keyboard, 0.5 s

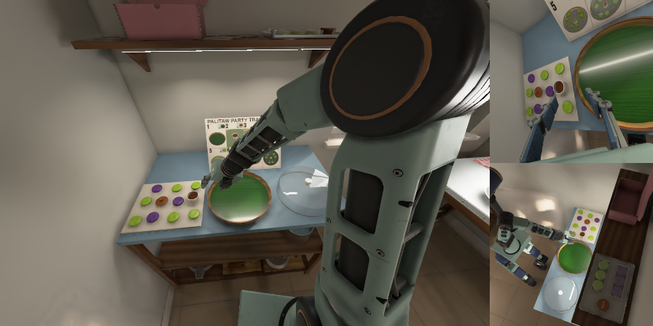R -129 518 444, -44 84 31, 90 41 18, 66. Camera 673, 0 66 75, 100 0 0

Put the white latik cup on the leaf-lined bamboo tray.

> a83 f43 w28 i9 q22 l18
